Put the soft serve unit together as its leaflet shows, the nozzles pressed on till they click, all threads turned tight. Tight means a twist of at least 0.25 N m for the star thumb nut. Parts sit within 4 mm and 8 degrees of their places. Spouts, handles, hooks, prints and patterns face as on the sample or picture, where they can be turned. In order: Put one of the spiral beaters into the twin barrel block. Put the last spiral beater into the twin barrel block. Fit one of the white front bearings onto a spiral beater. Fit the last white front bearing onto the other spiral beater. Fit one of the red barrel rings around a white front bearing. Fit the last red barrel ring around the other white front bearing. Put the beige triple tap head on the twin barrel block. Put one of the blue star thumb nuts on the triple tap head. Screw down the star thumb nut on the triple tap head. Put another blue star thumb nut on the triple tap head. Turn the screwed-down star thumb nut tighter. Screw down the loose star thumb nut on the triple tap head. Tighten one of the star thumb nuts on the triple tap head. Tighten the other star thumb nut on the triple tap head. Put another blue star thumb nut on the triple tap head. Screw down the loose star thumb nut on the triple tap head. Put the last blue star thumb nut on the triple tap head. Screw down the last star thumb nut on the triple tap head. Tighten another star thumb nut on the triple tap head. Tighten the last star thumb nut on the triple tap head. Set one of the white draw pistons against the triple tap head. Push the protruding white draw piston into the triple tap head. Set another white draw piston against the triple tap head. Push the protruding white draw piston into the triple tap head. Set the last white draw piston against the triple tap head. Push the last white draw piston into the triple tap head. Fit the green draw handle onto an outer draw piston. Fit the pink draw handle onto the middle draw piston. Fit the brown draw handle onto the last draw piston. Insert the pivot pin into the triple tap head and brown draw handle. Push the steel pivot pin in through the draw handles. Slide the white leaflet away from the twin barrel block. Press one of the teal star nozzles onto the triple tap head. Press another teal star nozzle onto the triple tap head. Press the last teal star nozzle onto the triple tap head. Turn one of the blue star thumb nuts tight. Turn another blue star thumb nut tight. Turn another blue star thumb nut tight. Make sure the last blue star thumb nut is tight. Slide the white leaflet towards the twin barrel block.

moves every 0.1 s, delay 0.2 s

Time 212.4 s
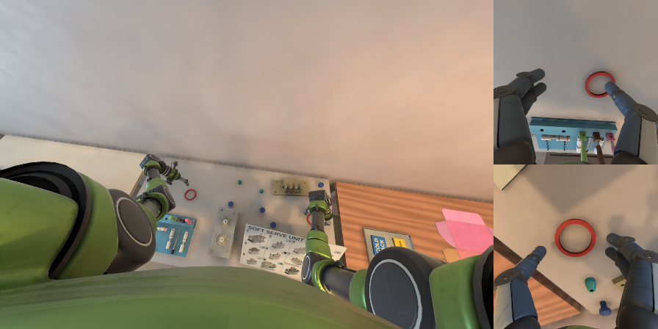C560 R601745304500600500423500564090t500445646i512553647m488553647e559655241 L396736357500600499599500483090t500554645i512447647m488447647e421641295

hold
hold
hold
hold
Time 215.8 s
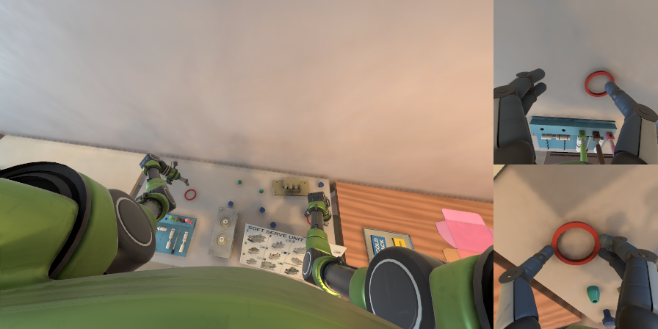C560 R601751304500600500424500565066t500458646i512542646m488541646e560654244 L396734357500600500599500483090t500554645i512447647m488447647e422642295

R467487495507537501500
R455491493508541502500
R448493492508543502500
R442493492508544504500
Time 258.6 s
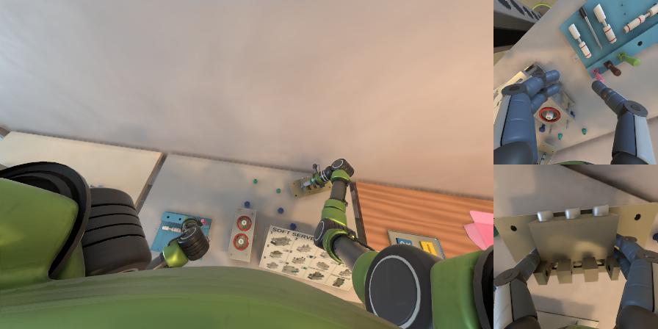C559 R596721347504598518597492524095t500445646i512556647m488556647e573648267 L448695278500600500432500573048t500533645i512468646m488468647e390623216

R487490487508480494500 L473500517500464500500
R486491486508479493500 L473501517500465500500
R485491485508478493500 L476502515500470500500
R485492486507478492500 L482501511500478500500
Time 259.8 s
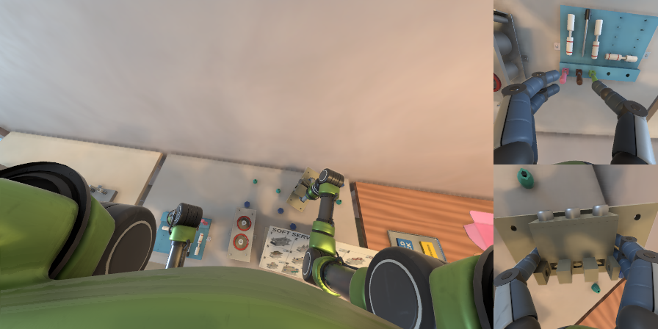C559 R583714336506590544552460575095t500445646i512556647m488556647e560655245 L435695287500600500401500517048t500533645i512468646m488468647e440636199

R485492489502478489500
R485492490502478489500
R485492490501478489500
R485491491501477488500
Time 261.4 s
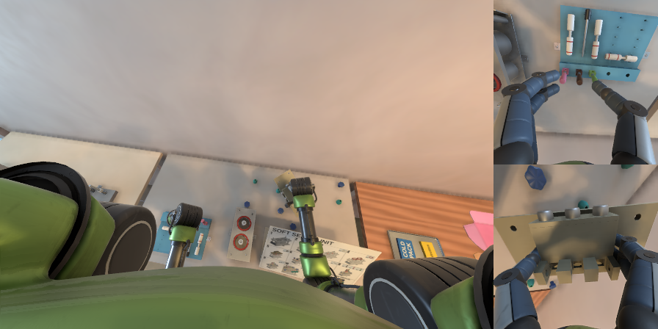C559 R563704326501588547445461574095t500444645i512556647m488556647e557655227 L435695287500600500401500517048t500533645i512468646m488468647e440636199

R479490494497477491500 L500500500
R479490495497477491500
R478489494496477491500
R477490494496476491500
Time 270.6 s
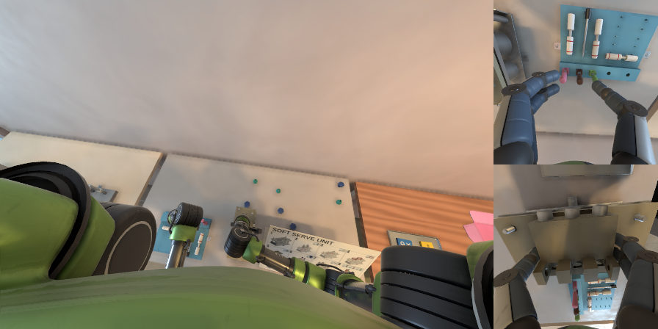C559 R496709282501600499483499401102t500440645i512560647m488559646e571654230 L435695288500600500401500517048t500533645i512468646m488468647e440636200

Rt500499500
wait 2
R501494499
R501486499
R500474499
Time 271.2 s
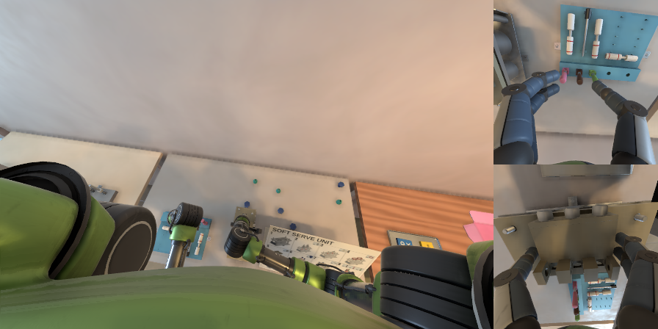C559 R496709282501600499483499401114t500433645i512564647m488565646e571654230 L435695288500600500401500517048t500533645i512468646m488468647e440636199

R501466501t500505500i500496500m500495500
R505465506499502498500t500513500i500488500m500487500
R513469514498504497500t500513500
R528478529498504497500t500512500i500488500m500488500
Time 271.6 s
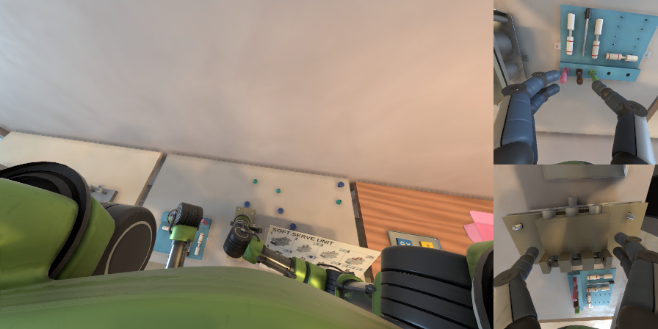C559 R496703282501600499483499401113t500434645i512564647m488564646e571654230 L435695288500600500401500517048t500533645i512468646m488468647e440636200

R544485542498503498500t500513500i500488500m500487500
R558493551498502499500t500513500i500488500m500487500
R566499555t500512500i500488500m500488500
R571504554500502500500t500512500i500488500m500488500
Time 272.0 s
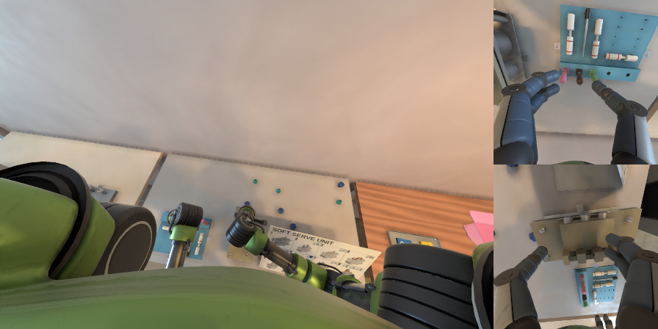C559 R503695289503600497479497402083t500449645i512550647m488550646e569654228 L435695288500600500401500517048t500533645i512468646m488468647e440636200

R573507552500503500500t500503500i500498500m500497500
R576510549500505500500t500515498i500489499m500489499
R578511546500506500500t500504500i500495500m500496500
R580513543501508500500t500513498i500489499m500489499
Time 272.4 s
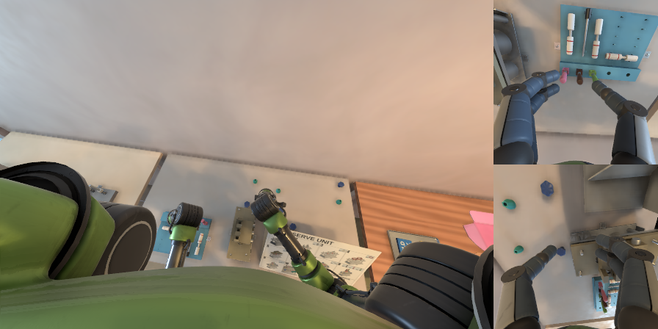C559 R524695306502600494477495403057t500463645i512537647m488536646e566653222 L435695288500600500401500517048t500533645i512468646m488468647e440636199

R581514541501510500500t500497501i500499500m500500501
R582516538501511500500
R583517535500512500500
R584518532500513499500m500502500
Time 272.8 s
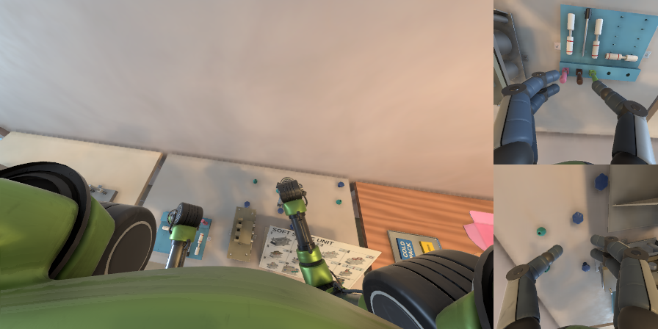C559 R549699320501600493470494405040t500472644i512529646m488529646e559654224 L435695288500600500401500517048t500533645i512468646m488468647e440636199

R584518531500514499500
R585518529501514499500
R585519528501514499500
R585520526502514499500
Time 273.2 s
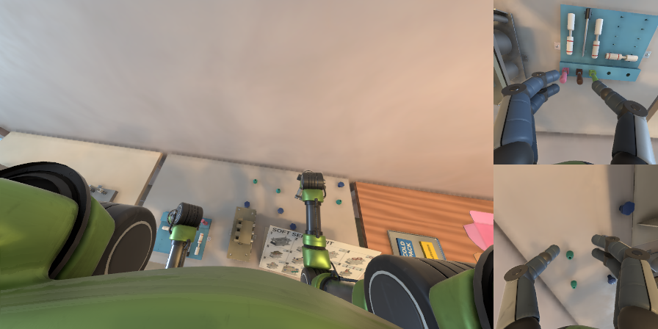C559 R575704331499600493457493410048t500467646i512532646m488532647e556655234 L435695288500600500401500517048t500533645i512468646m488468647e440636199

R585521525502514499500
R585521525502514499500
R585522525503513499500
R584523525503512499500
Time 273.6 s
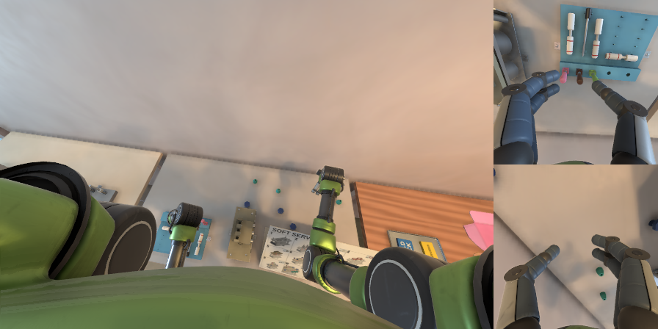C559 R602711340498600494444494418048t500467646i512532646m488532647e561654248 L435695288500600500401500517048t500533645i512468646m488468647e440636199

R582524524503512499500
R577526523504511499500
R569527521504511498500
R550525515503509498500
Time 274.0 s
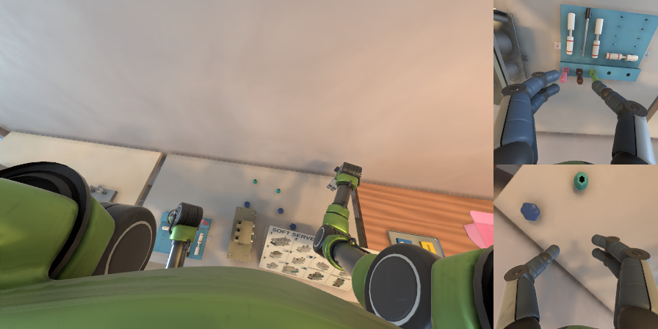C559 R629718347498600497433496426048t500467646i512532646m488532647e574649264 L435695288500600500401500517048t500533645i512468646m488468647e440636199

R531521510502507498500
R514514505501504498500
R506508502
R501503501500501499500
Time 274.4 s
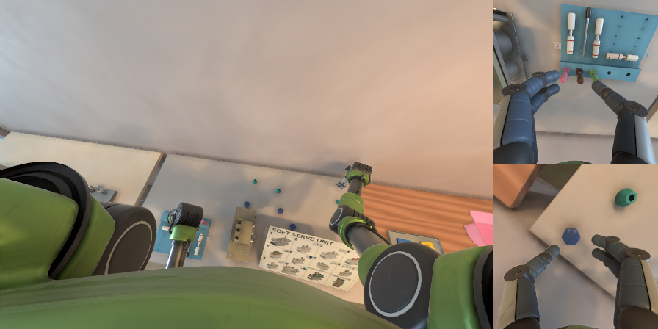C560 R648727353499600500425499434048t500467646i512532646m488532647e586640276 L435695288500600500401500517048t500533645i512468646m488468647e439636199

R500501500500501499500
hold
hold
hold
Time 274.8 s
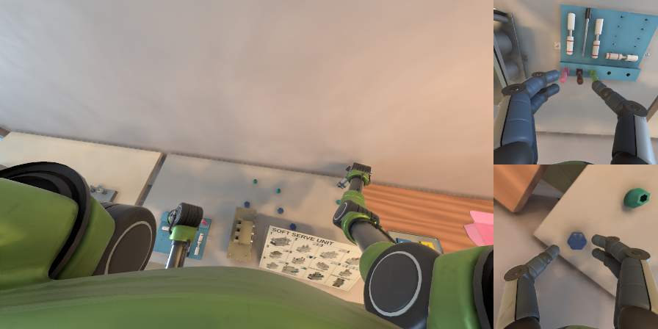C559 R650729354500600500424500435048t500467646i512532646m488532647e589638279 L435695288500600500401500517048t500533645i512468646m488468647e440636199

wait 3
R499498499
R498498498
hold
hold
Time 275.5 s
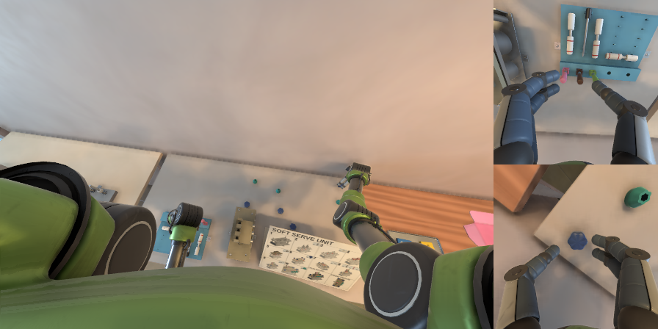C560 R650729354500600500424500435048t500467646i512532646m488532647e589638279 L435695288500600500401500517048t500533645i512468646m488468647e440636199

hold
hold
R499500499500502500500
R499501499500505500500
R498502499500510500500
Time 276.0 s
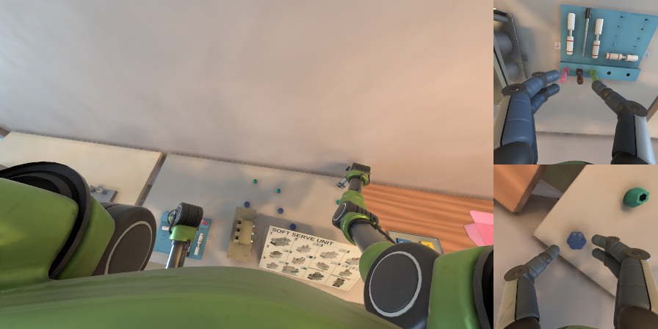C560 R649729353500600500424500435048t500467646i512532646m488532647e588638279 L435695288500600500401500517048t500533645i512468646m488468647e440636199

R498504499500513500500
R498508499500513500500
R499512499500510500500
R499515500
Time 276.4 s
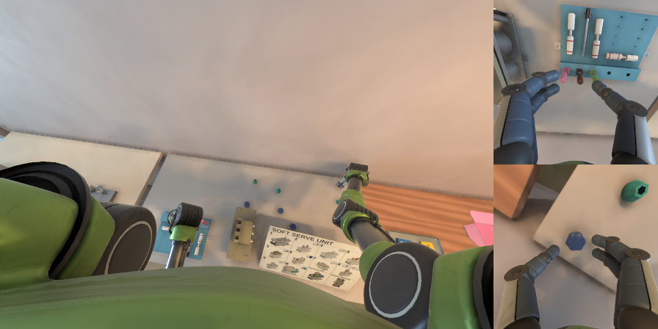C560 R649730353500600500417500444048t500467646i512532646m488532647e588638280 L435695288500600500401500517048t500533645i512468646m488468647e440636199

R499516499
R499511500
R499506499
hold
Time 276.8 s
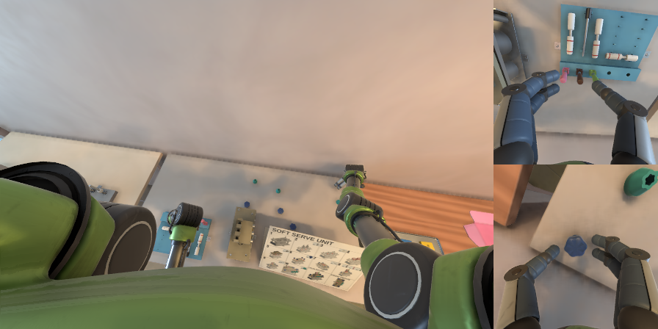C560 R649735353500600500414500450048t500467646i512532646m488532647e591634284 L435695288500600500401500517048t500533645i512468646m488468647e440636199

Rt500504500i500496500m500496500
Rt500512500i500489500m500488500
Rt500512500i500489500m500488500
Rt500512500i500489500m500488500
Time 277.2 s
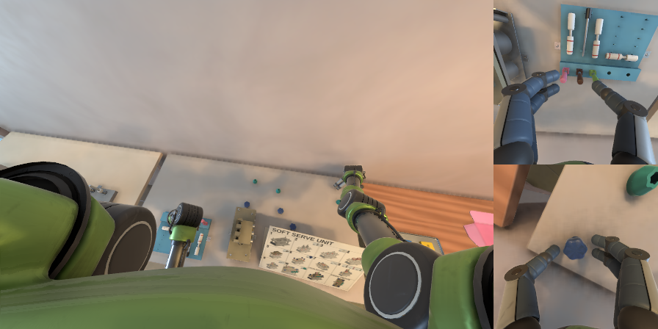C560 R649736353500600500414500450045t500468646i512530646m488531647e592632286 L435695288500600500401500517048t500533645i512468646m488468647e440636199

Rt500503499i500498500m500498499
Rt500506498i500495499m500496499
R499499499t500511495i500492497m500493497
Rt500512495i500490496m500491497
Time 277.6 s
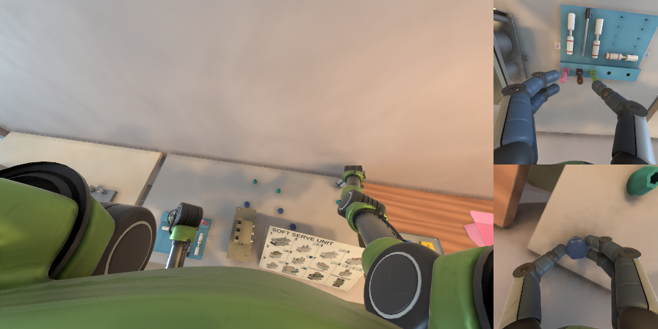C560 R649736353500600500414500450028t500477646i512523647m488521647e592632286 L435695288500600500401500517048t500533645i512468646m488468647e440636199

Rt500510497i500490497
Rt500507498i500491497m500494498
Ri500491498
hold
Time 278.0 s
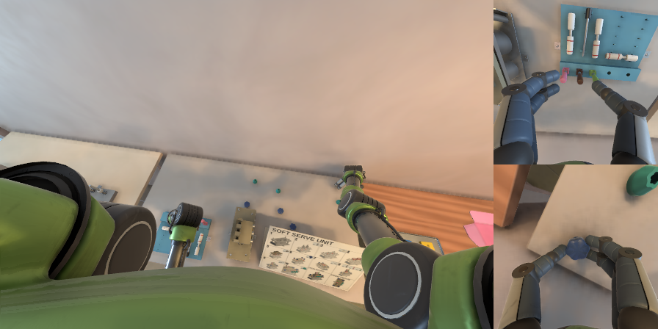C560 R649736353500600500414500450025t500479644i512522646m488520646e592632286 L435695288500600500401500517048t500533645i512468646m488468647e440636199

Rt500508498
hold
hold
R500493499501501500500
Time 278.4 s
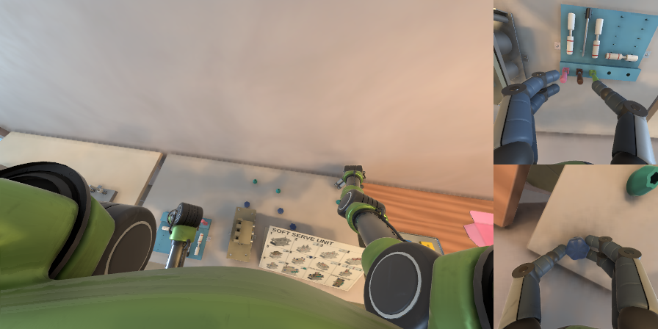C560 R649736353500600500414500450025t500479645i512522646m488520646e592632286 L435695288500600500401500517048t500533645i512468646m488468647e440636199

R498487498501503500500
R488480493501510500500
R476473487500518500500 L499500499
R458466478500528500500
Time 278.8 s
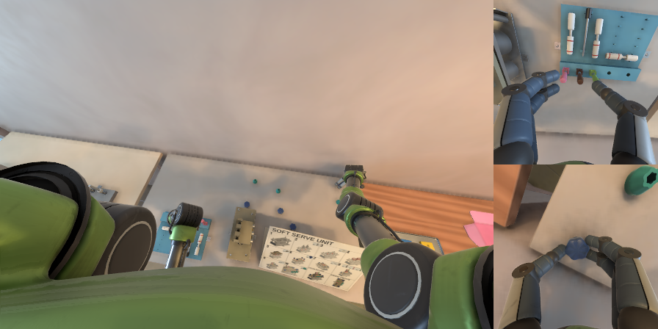C560 R649734353500600500413500451025t500479645i512522646m488520646e591634284 L435695288500600500401500517048t500533645i512468646m488468647e440636199

R444460470500534500500t500510497i500491497
R434456466500538500500t500511497i500490497m500493498
R431454464499540500500t500512496i500489497m500492498
R433455465499539500500
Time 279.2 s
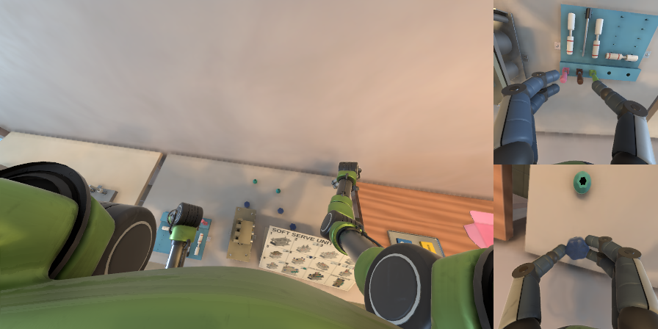C560 R636724347500600501402500478025t500479645i512522646m488520646e578645272 L435695288500600500401500517048t500533645i512468646m488468647e440636199

R437459467499537501500
R449467473499529501500i500488496
R463476480499521501500
R479486489499512501500
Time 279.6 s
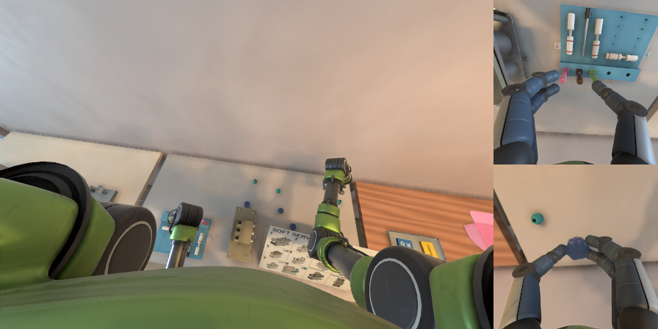C559 R615710337501600501402500520025t500479645i512522646m488520646e567651260 L435695288500600500401500517048t500533645i512468646m488468647e440636199

R490493494
Rt500509497i500490497m500493498
R499499499500501500500t500507498i500491498m500495499
hold
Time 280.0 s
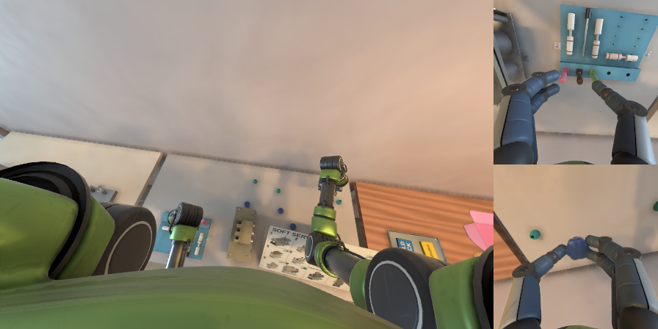C559 R608705333500600500406500534025t500479645i512522646m488520646e564652257 L435695288500600500401500517048t500533645i512468646m488468647e440636199

hold
Ri500491497
R500497499 L500497499
R500491499e500491501 L500491499e499491500
R500481499e500482501 L500482499e499482500
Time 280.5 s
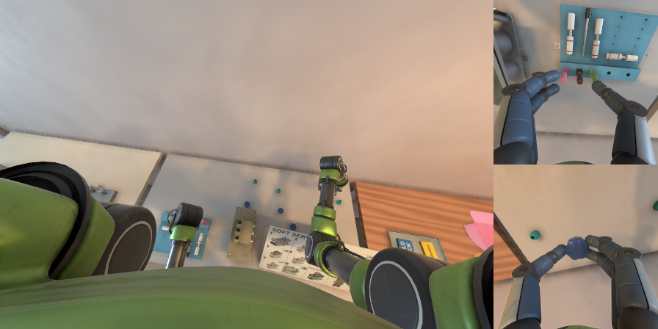C559 R608705333500600500406500534025t500479645i512522647m488520646e564652257 L435695288500600500401500517048t500533645i512468646m488468647e440636199

R500473499e500474501 L499474499e499474500
R500470499e500471501 L499470499e500472500
R500472499e500471501 L499472499e500471500
R500478499e500476501 L500478499e499476500
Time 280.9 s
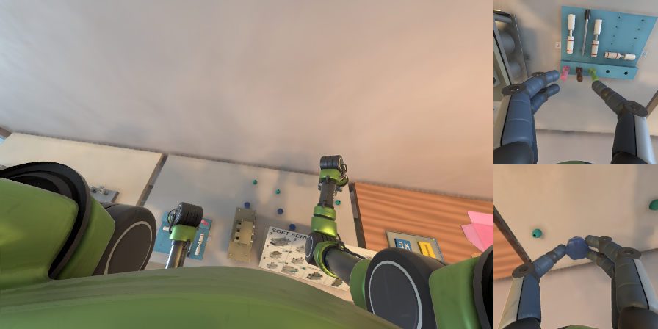C560 R608705333500600500406500534025t500479645i512522646m488520646e564652257 L435695288500600500401500517048t500533645i512468646m488468647e440636199

L500488499
hold
R499498499
hold
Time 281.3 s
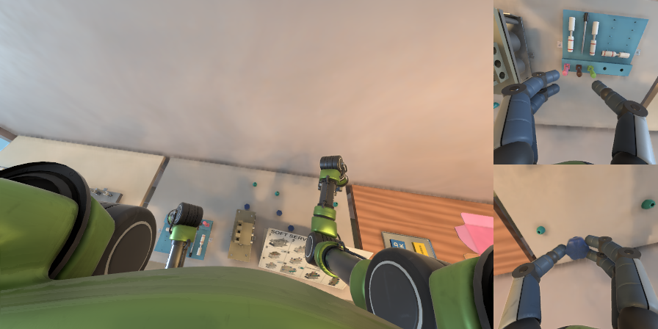C559 R608705333500600500406500534025t500479645i512522646m488520646e564652257 L435695288500600500401500517048t500533645i512468646m488468647e440636199

hold
B500502500
B498508500
B495518500
B492530500
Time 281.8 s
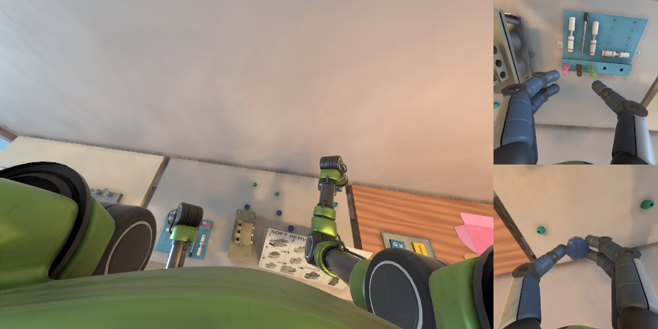C559 R608705333500600500406500534025t500479645i512522646m488520646e563652257 L435695288500600500401500517048t500533645i512468646m488468647e440636199

B490540501
B487549501
B485556500
B484561500
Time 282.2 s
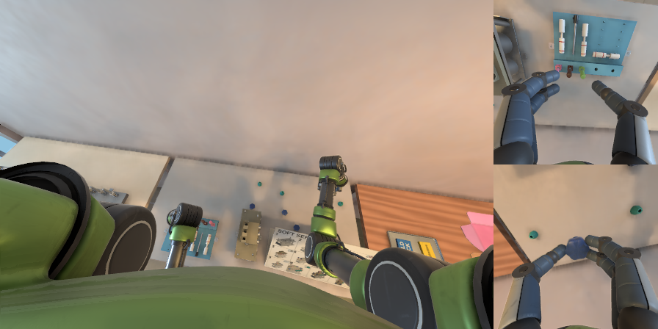C560 R606706333500600500406499534025t500479645i512522646m488520646e561652257 L433695288500600500401500517048t500533645i512468646m488468647e438636199

B484563501
B484564501
B484563500
B485560500
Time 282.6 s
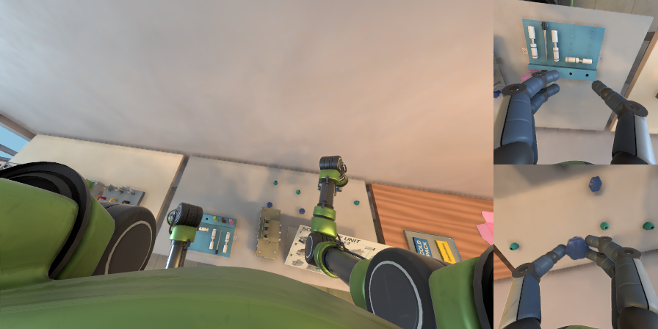C559 R608705333500600500406500534025t500479645i512522646m488520646e564652257 L435695288500600500401500517048t500533645i512468646m488468647e440636199

B486555501
B488548501
B490539501
B492530500
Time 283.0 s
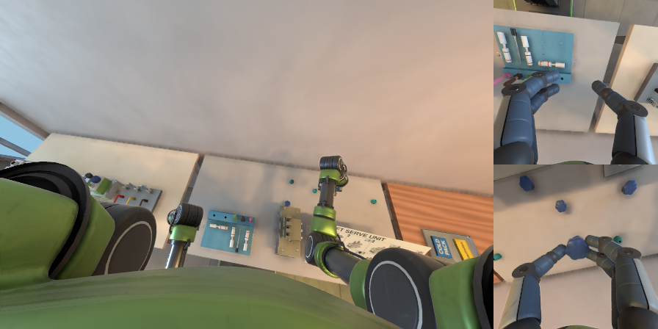C559 R608705333500600500406500534025t500479645i512522646m488520646e565652257 L435695288500600500401500517048t500533645i512468646m488468647e441636199

B495520500
hold
hold
hold
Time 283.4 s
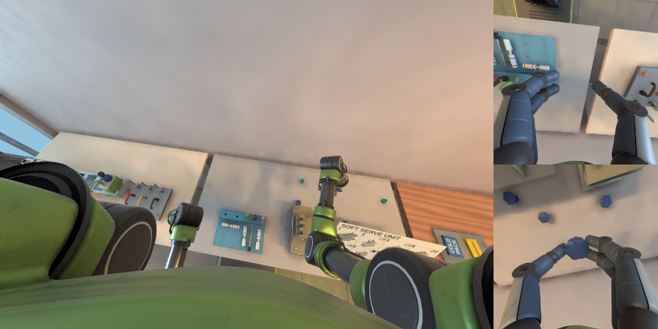C559 R609705333500600500406500534025t500479645i512522646m488520646e566652257 L436695288501600500401501517048t500533645i512468646m488468647e441636199

hold
hold
hold
hold
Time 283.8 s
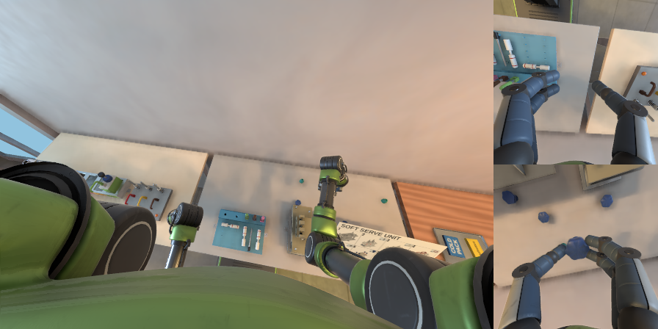C560 R607706333500600500406500534025t500479645i512522646m488520646e562652257 L434695288500600500401500517048t500533645i512468646m488468647e439636199

hold
hold
hold
R497501495
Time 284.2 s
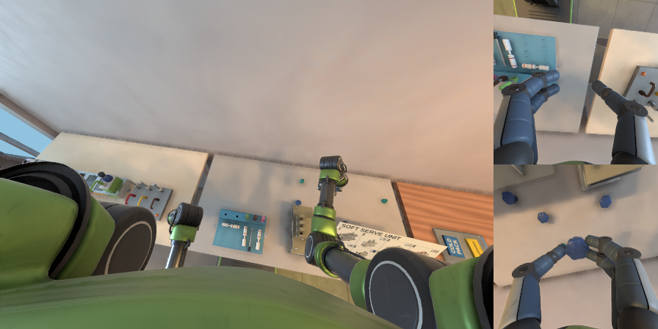C559 R608705333500600500406500534025t500479645i512522646m488520646e564652257 L435695288500600500401500517048t500533645i512468646m488468647e441636199

R492503489
R482507477
R474511466
R466515456
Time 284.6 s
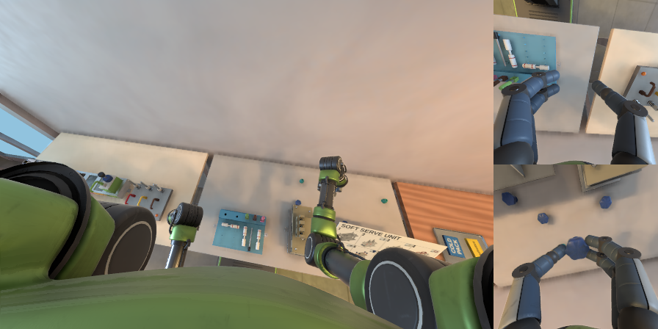C560 R607706332500600500406500534025t500479645i512522646m488520646e563653256 L435695288500600500401500517048t500533645i512468646m488468647e440636199

R462517451
R463517452
R469515459
R478512472
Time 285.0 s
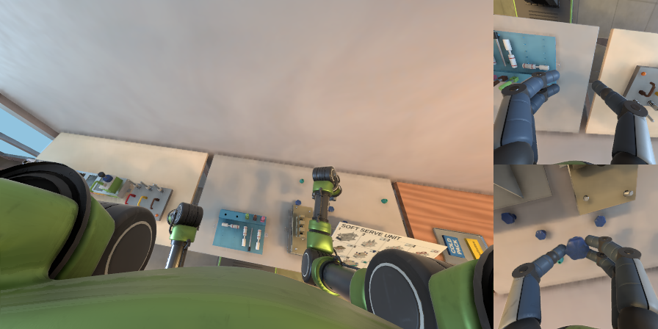C559 R597710320500600500406500534025t500479645i512522646m488520646e558655242 L435695288500600500401500517048t500533645i512468646m488468647e440636199

R488510484
R494507493
hold
hold
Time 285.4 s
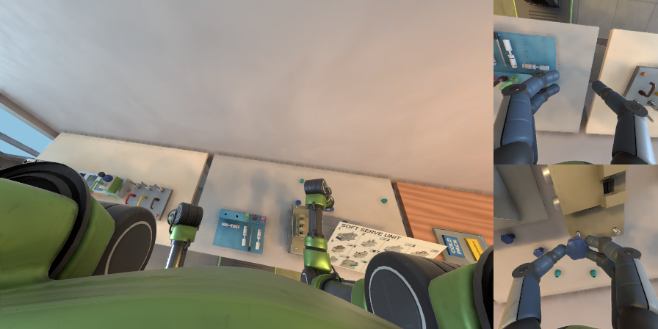C559 R589714310500600501406500534025t500479645i512522646m488520646e556655231 L435695288500600500401500517048t500533645i512468646m488468647e440636200

hold
hold
hold
R500500499
hold
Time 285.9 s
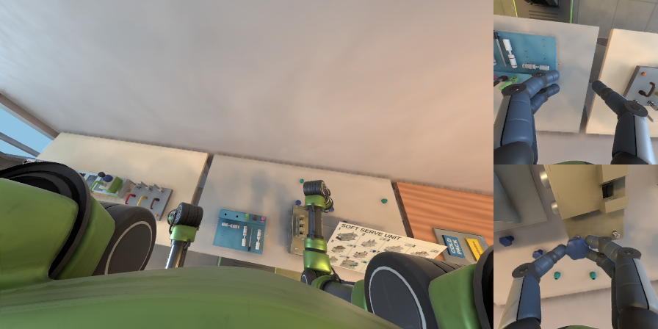C559 R588715309500600500406500534025t500479645i512522646m488520646e556655230 L435695288500600500401500517048t500533645i512468646m488468647e440636199

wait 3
R500500500
hold
hold
R500502500499500502500
R500504501498500503500
R500507501498500503500
R500509501
R500510500499500501500
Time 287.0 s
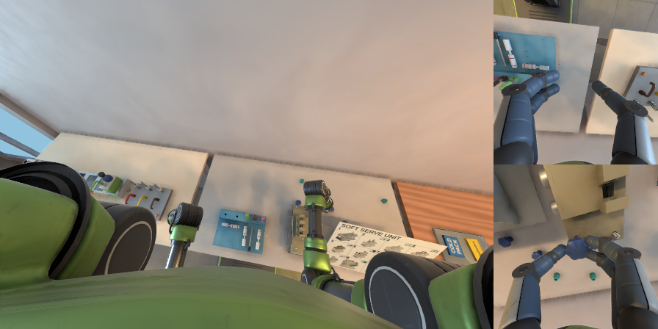C559 R588716309499600500406499534025t500479645i512522646m488520646e556655231 L435695288500600500401500517048t500533645i512468646m488468647e440636199

R500510500
R500507500
hold
Ri500490496m500494498
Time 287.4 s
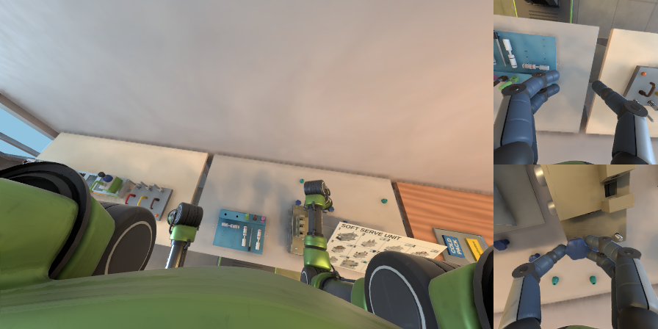C559 R588719309497600498406498534025t500479645i512522646m488520646e556655233 L435695288500600500401500517048t500533645i512468646m488468647e440636199

Rt500509498i500489496m500493498
Rt500510498i500488496m500492498
R500501499t500511497
Rt500505498i500494498m500496499
Rt500500499i500500501m500501500
R499501499500500501500t500498500i500502500m500502500
Rt500497500i500503500m500503500
Rt500496500i500504500m500504500
R499500499501500501500t500492500i500508500m500510500
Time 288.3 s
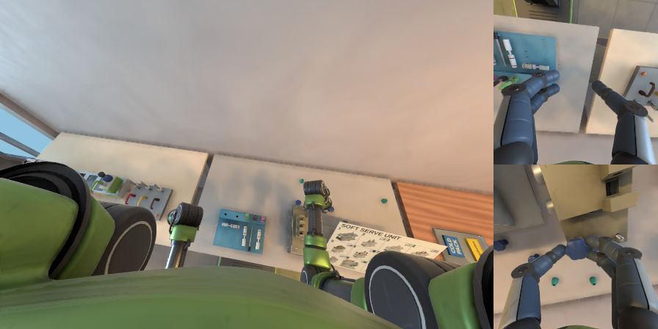C559 R589720310497600498406498534027t500477645i512523646m488521646e556655233 L435695288500600500401500517048t500533645i512468646m488468647e440636199

R498498500501500502500t500484500i500516500m500517500
R497497500502501503500t500478500i500523500m500523500
R495496501502501504500t500473500i500527500m500527500
R494495501502500505500t500472500i500529500m500528500
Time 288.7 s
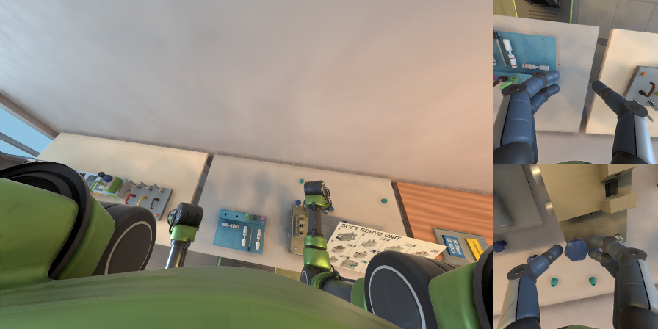C559 R588720310495600499406496534043t500469645i512530646m488529646e556655233 L435695288500600500401500517048t500533645i512468646m488468647e440636199

R494494502503500506500t500472500i500525501m500529500
R493493502503500507500i500515501
R493493502503500507500i500510499
R492493502503500507500i500504499
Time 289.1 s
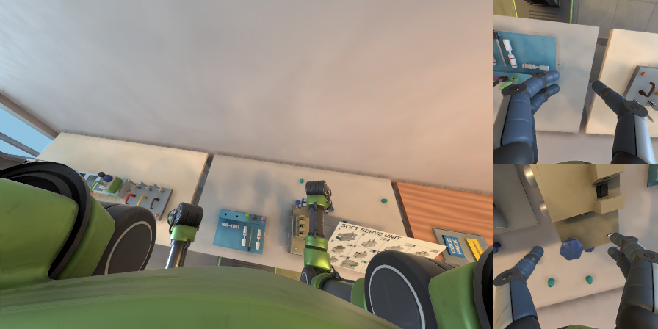C559 R586719310490600501407491534109t500437646i512563647m488562647e556655232 L435695288500600500401500517048t500533645i512468646m488468647e440636199

R491493502504500508500
R491493502504500508500
R491493502504500509500
R491493502504501509500
